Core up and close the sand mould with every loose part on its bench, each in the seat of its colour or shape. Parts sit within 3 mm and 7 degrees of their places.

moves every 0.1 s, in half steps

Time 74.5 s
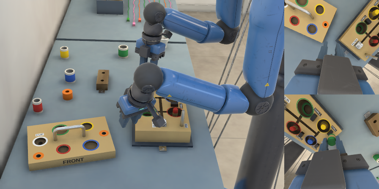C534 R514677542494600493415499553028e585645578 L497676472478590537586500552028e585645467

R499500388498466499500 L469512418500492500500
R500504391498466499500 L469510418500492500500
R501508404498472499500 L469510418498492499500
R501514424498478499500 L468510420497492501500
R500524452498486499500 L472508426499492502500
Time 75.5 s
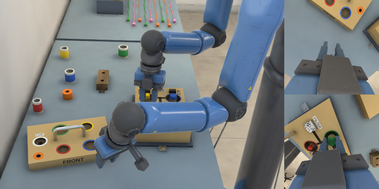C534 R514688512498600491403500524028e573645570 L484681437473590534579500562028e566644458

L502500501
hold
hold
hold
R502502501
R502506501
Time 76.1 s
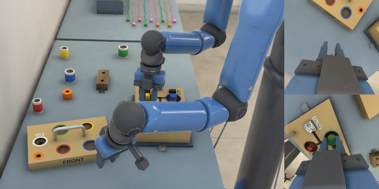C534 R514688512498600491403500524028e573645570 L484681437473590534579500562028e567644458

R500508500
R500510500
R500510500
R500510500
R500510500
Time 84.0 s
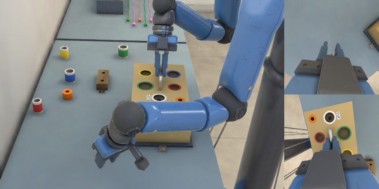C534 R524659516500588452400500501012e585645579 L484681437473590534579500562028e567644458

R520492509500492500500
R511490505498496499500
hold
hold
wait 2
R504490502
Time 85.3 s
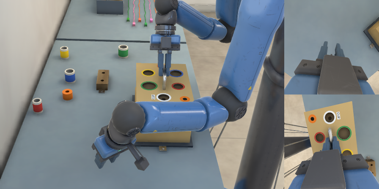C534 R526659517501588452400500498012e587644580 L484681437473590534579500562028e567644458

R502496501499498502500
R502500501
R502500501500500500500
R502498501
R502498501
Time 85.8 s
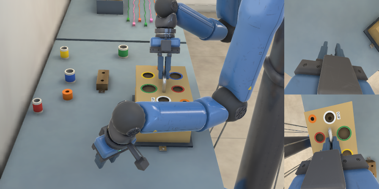C534 R526662516501588453400500498012e588644581 L484681437473590534579500562028e567644458

R501498503
R501498503
R501498503
R502500501
R502498501
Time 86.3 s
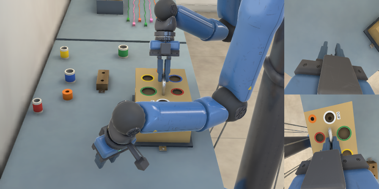C534 R526665516501588453400500498012e589644581 L484681437473590534579500562028e567644458

hold
hold
R503498503
R503510503
R503520503
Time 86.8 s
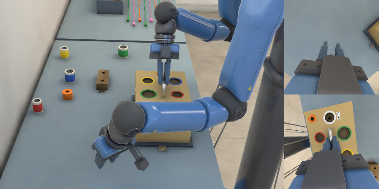C534 R526668516501588453400500498012e591644582 L484681437473590534579500562028e567644458

R501522503
R502522501
R502520501
R501516503
R501510503
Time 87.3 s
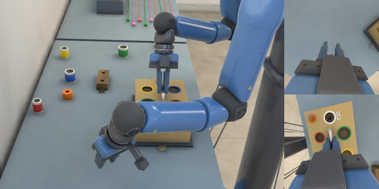C534 R526677516501588453400500498012e593643583 L484681437473590534579500562028e567644458

R501502503
R503496503
R502492501
R502492501
hold
hold
R501490503
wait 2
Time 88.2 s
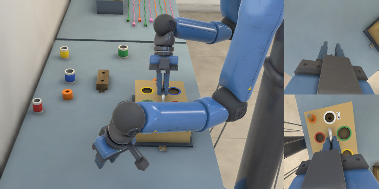C534 R526678517501588453400500498012e593643583 L484681437473590534579500562028e567644458

hold
R503500499500500500516
hold
hold
hold
hold
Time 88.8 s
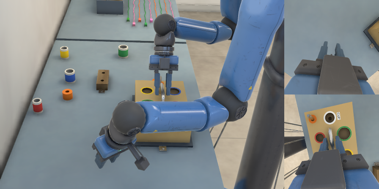C534 R526678516501588453400500498028e593643583 L484681437473590534579501562028e567644458

hold
hold
R499500502
hold
hold
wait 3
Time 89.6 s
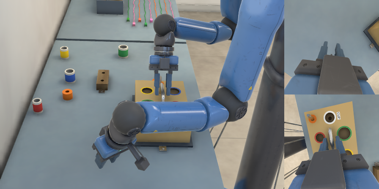C534 R526678516501588453400500498028e593643583 L484681437473590534579500562028e567644458

R498498499
hold
hold
R500500500
hold
R500490500
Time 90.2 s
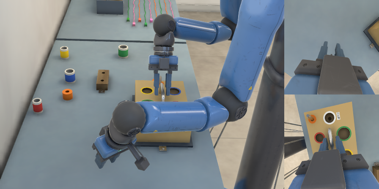C534 R526678516501588453400500498028e593643583 L484681437473590534579500562028e567644458

R502468501
R498452505502504501500
R483448519502510501500
R464454537500516500532
R443466554500526500500
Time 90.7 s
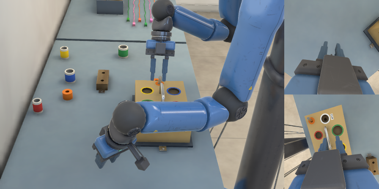C534 R520666522496588454400499508029e591644580 L484681437473590534579501562028e567644458

R431478568503534499500
R425490576503536499500
R423498580502538501500
R423504580503538499500
R423510580503538499500
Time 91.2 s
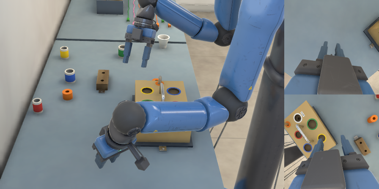C534 R499664543481589459409500542060e584645574 L484681437473590534579501562028e567644458

R423516580503538499500
R423520580503538499500
R423522580503538499500
R425522580504538500500
R425524580504538500500
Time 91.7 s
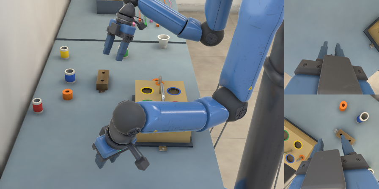C534 R478670566469590470430500571060e572645574 L484681437473590534579501562028e567644458

R425526580502538501500
R423528580502538501500
R425528580503540499500
R425526580501540498500
R424528582501538498500
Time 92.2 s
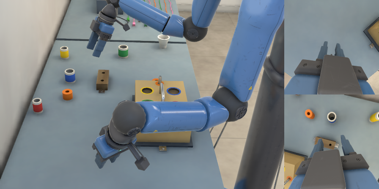C534 R457677588462591483460501592060e557643578 L484681437473590534579501562028e567644458

R424528582503538499500
R427526581503538499500
R427526579501538498500
R427526579501538498500
R427524579503538499500
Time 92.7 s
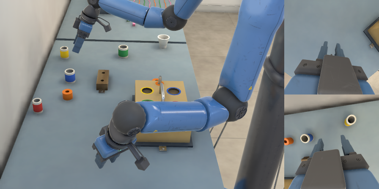C534 R437684611461592498495501600060e538636586 L484681437473590534579501562028e567644458

R428522578502538501500
R433520573500534500500
R444518563501530498500
R461514544503522499500
R476510524502512501500
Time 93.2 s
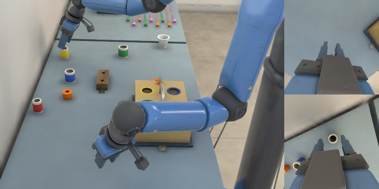C534 R422689627462592509522500598060e519622594 L484681437473590534579500562028e567644458

R490504509
R498500499500502500500
R501498498
hold
R500506500
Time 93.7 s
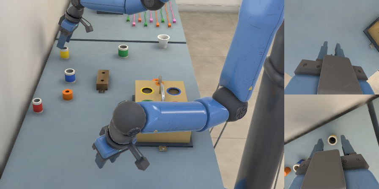C534 R422690628462592509524500597060e517621595 L484681437473590534579500562028e567644458

R500520500
R500530500
R500534500
R500530500500500500460
R500518500499500502460
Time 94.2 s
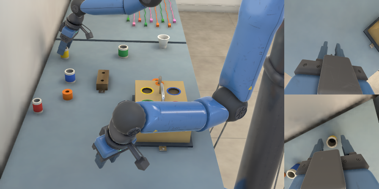C534 R421698628462592509524500597058e515618596 L484681437473590534579500562028e567644458

R500508500499500502460
R500502500500500500460
R500498500500500500464
hold
hold
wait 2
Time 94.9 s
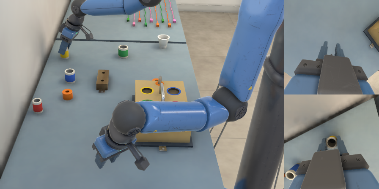C534 R421698628462592509524500597035e514617596 L484681437473590534579500562028e567644458

R508490492500498500500 L499502508
R516480483 L494504519502498501534
R530476467500496500500 L486504537502496501500
R544472454500492500500 L477506556500494500500
R562472440500490500500 L472508573500492500500
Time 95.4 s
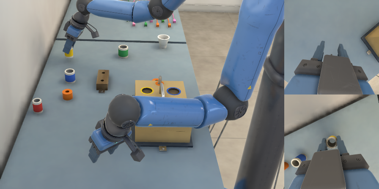C534 R429692620461592507519500598035e525628591 L480682448472590533576500565053e568645460

R572474427500488500500 L466508586502492501500
R574476421500488500500 L464508591502490501500
R574476423500488500500 L464508591502490501500
R574476423501486498500 L465510589501490503500
R574476421499486497500 L463510589501490503500
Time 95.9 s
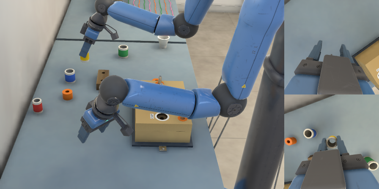C534 R450685598461592503507499600035e548641580 L470685473468590531570500572062e567645464

R574476423498488499500 L462510590502492501500
R574478423500488500500 L462510590502492501500
R574478421500488500500 L462510590501490503500
R574478421498488499500 L462510590501490503500
R574480423498486499500 L464510591502490501500
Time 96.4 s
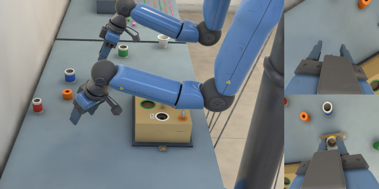C534 R471678577461592499496500600035e569645574 L459688498464589529563500578062e560643468

R574482423498486499500 L462510590502490501500
R574482421500488500500 L462510590502492501500
R574484421500488500500 L462510590502492501500
R574486423498486499500 L463510589501490503500
R574488423498486499500 L463510589501490503500
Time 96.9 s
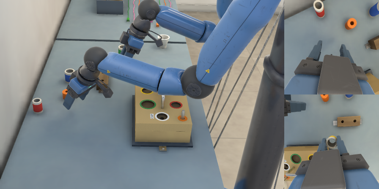C534 R491674555461592494484500599035e587645575 L449692523461588526556500583062e547639477

R574490421498488499500 L463508589502490501500
R574494421498488499500 L463506589502492501500
R567502427499488497500 L465506583500492500500
R560506435501490498500 L469506574500492500500
R546510450500492500500 L477506556501494503500
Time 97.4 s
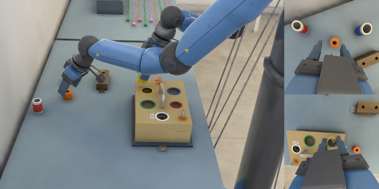C534 R510673536462592491474499597035e594643586 L439694546459588523549500587062e533629491

R530514467498494499500 L486504536
R514510482 L493500515500498500500
hold
L501500498
hold
